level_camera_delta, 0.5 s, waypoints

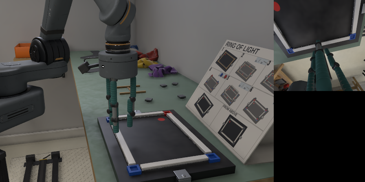R -47 308 683, 0 100 0, 71 0 -70, 43. Base. Camera 381, 0 30 95, 100 0 0

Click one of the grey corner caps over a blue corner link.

R547492673501490500501 B500500500
